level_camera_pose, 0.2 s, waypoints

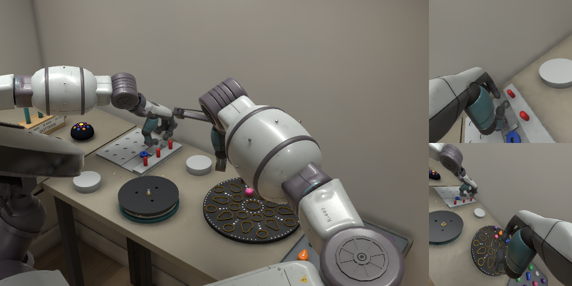R 42 727 1048, 0 100 -1, 26 1 97, 13, tips 24 35 133, 26 82 135, 9 54 93. L -160 937 1461, 0 100 0, -66 0 -75, 12, tips 24 -35 133, 26 -80 135, 8 -55 93. Camera 962, 1 54 84, 100 -2 0
R510682512500600499526501597013t500500500i500500500m500500500 L460734615500600500434500425012t500500500i500500500m500500500

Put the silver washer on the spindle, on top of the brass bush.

R510682512501600499526501597013m500501500 L460734615500600500434500425011t500500499i500503499m501500499
